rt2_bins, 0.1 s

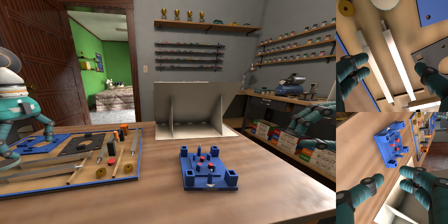R 515 -187 159, 3 81 -59, 2 59 81, 22, tips 0 -20 146, 12 19 146, -12 19 146. L 337 522 89, 0 0 -100, 99 15 0, 67, tips 0 43 146, 12 -42 147, -12 -41 147. Base. Head 19 17. Camera 196 31 286, 90 32 -30, 33 -94 0

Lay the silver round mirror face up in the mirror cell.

0 128 128 128 128 128 128 211 128 128 128 128 128 128 128 128 128 123 145 126 128 128 115 118 128 128 128 128 128 128 128 128 128 128 128 128 128 128
